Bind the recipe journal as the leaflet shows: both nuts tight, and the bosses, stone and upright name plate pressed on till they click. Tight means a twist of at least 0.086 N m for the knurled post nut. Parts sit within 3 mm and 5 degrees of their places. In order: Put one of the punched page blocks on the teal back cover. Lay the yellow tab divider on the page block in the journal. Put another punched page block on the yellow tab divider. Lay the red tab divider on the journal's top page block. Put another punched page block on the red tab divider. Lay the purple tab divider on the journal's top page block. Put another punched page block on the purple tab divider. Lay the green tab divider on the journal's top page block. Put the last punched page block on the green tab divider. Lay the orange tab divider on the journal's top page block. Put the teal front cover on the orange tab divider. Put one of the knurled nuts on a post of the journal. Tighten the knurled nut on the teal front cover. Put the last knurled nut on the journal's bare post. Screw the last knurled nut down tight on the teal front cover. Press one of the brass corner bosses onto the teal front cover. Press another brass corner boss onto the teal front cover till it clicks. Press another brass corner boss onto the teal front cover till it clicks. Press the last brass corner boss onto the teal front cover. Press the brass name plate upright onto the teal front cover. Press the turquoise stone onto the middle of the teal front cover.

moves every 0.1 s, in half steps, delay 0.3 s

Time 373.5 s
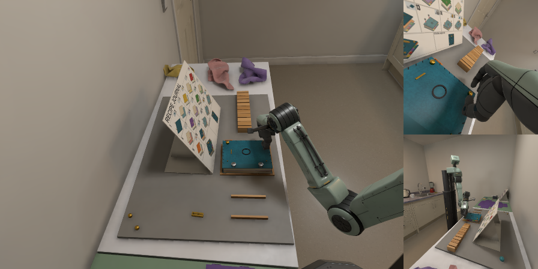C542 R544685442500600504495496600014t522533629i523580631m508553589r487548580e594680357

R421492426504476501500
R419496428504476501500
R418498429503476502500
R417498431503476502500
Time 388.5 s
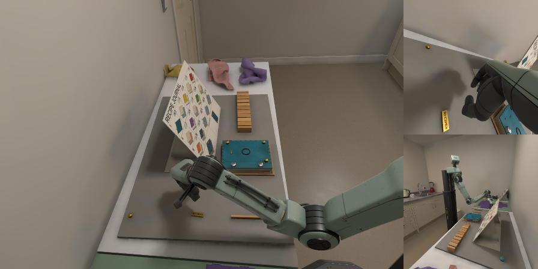C542 R469685387506599512437494578013t522533629i523580631m508552589r487549580e562670343

R396512478492486507500
R401510481492486507500
R408510485492490507500
R429510491492492507500
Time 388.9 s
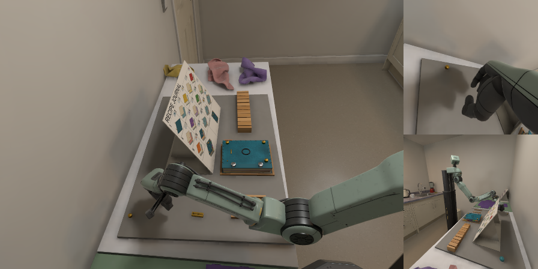C542 R446688381502600509429495570013t522533629i523580631m508552589r487549580e549661343

R451510495494494505500
R476506499496498505500
hold
hold
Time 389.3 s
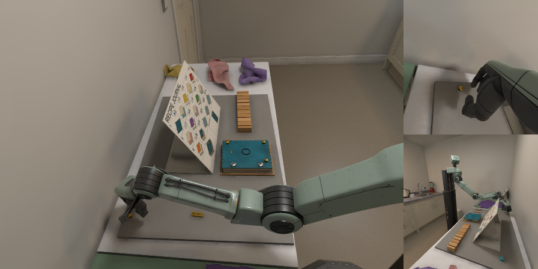C542 R426690376500600504423498564013t522533629i523580631m508552589r487549580e536648344

hold
hold
R494514501
R490526500
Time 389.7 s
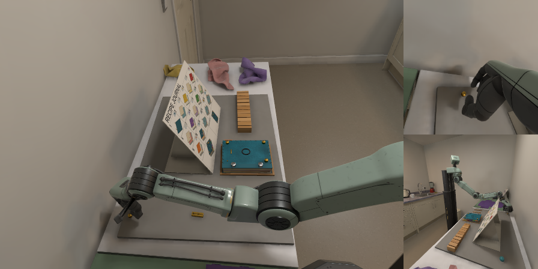C542 R423691376498600502423498563013t522533629i523580631m508552589r487549580e535645345

R493528500
R496524499
R498520499
R500514500
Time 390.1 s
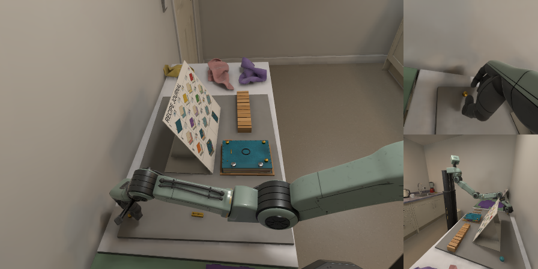C542 R422694376498600502423497563013t522533629i523580631m508552589r487549580e534644345

R500510500
hold
hold
hold
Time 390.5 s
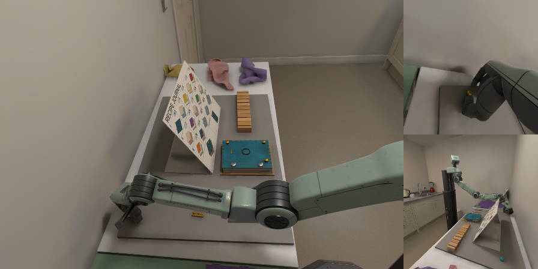C542 R421698376498600502423497563013t522533629i523580631m508552589r487549580e534644345

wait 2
Rt500502500i500496500
Rt500503500i500495500
Rt500503500i500495500
Rt500503500i501495500
Rt500503500i501495500
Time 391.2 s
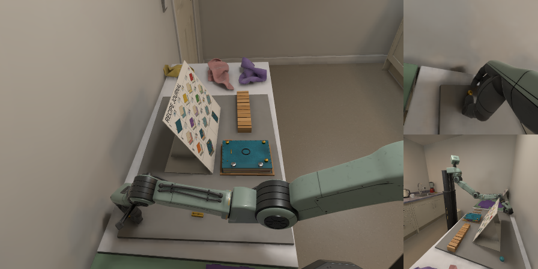C542 R421699376498600502423497563013t522534629i523579631m508552589r487549580e534644345

Ri501495500
Rt500503500i501495500
Rt500503500i500495500
Rt500504500i500495500
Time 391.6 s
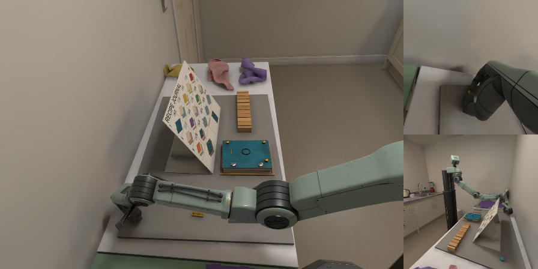C542 R421699376498600502423497563006t522537629i524572631m508552589r487549580e534644345

Rt500500499i500499499
Rt500501498i500498498m500500497r500500498
Rm500500496r500500496
Rt500504499i500496499
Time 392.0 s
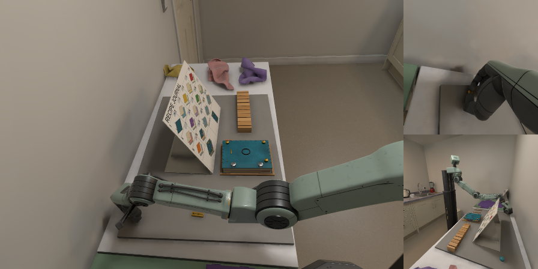C542 R421699376498600502423497563001t522540630i524567632m508552589r487549580e534644345

Rm500500496r500500497
Rr500501497
Ri501497499
Rm500500499
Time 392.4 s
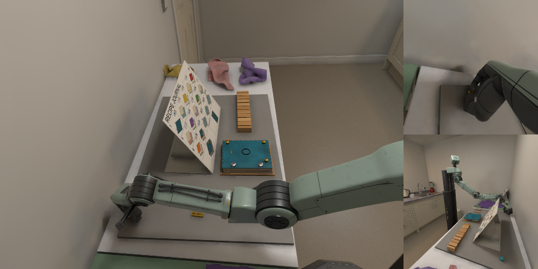C542 R421699376498600502423497563001t522539628i525567631m508552586r487549576e534644345

R500496500
R500484500
R508476499
R520474497503498500500
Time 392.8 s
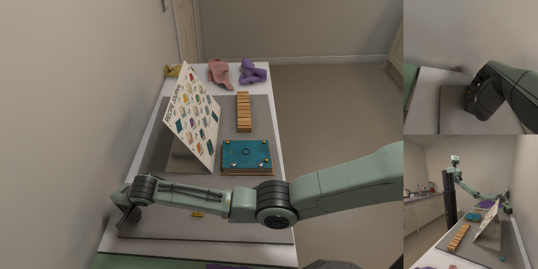C542 R421698376498600502423497563001t522540629i525567631m508552583r487550573e534644345

R538478497506498499500
R555480497506498499500
R567484499507498500500
R574486502507496500500
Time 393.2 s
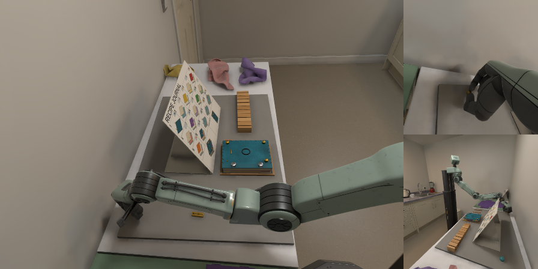C542 R425693376498600503422496563000t522540629i525567631m508552583r487550573e536647344

R580486504509494502500
R584484509508494503500
R591482517508492503500
R594480525506490505500
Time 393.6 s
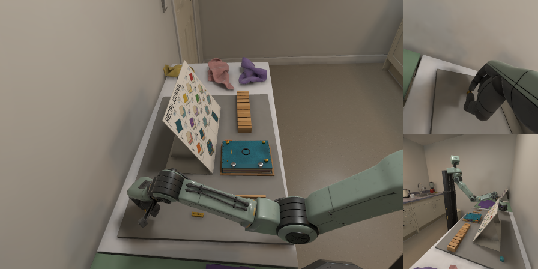C542 R440690376496600509421491560000t522540629i525567631m508552583r487550573e548660342

R597480532505488506500
R598480540505486504500
R595482548503484502500
R588484556500482503500
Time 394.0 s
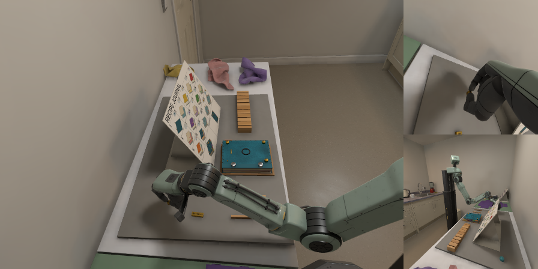C542 R460685380490599514417484554000t522540629i525567631m508552583r487550573e565672342

R585488563499480502500
R580490570497478500500
R575494576497478498500
R570498582495476494500
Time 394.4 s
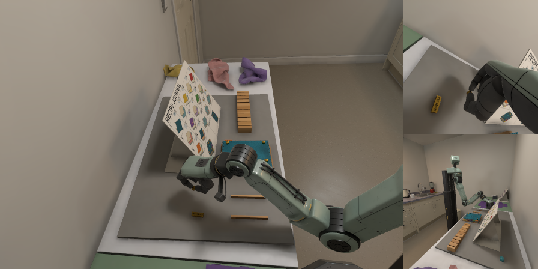C542 R480681391485598514412480542000t522540629i525567631m508552583r487550573e581679345

R562504586493476490500
R556510588491476488500
R548516588493476487500
R540520579492478484500
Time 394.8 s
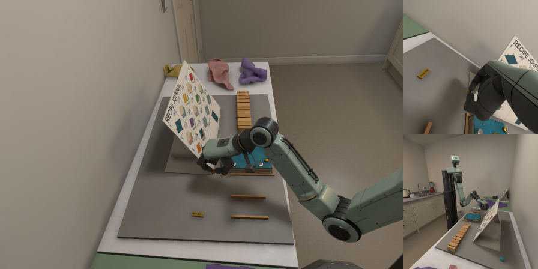C542 R496680407485598509405483526000t522540629i525567631m508552583r487550573e588680353

R526520555495486486500
R514514534497492490500
R506508515499496494500
hold
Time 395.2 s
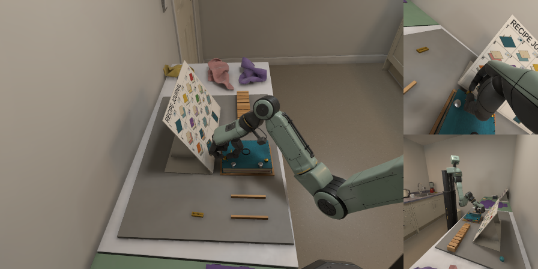C542 R506685425494600501401494510000t522540629i525567631m508552583r487550573e586675367

hold
hold
hold
R500504490
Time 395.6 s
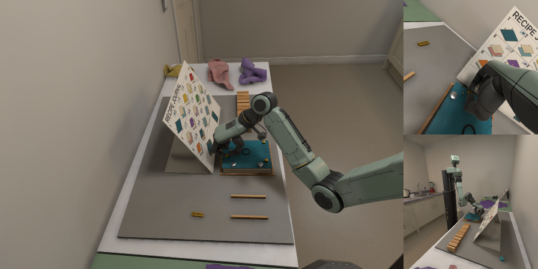C542 R508686428497600500400497507000t522540629i525567631m508552583r487550573e585673371

R499510482
R499512484
R499512492
R500510497
R500510500
